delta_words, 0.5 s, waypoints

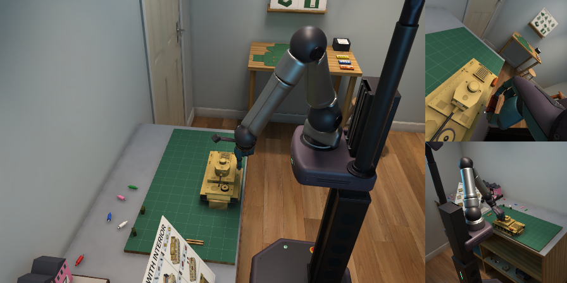R 107 863 1075, 0 100 0, 10 0 99, 24, tips 15 20 124, 16 74 125, 6 45 62, -10 43 56, -22 42 51. Base. Camera 1010, 0 58 82, 100 0 0

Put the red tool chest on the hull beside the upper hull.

R right 4 down 45 near 7 cw 2 close 16t502516497i502485497m500499501r500500500l500500500 B500500500
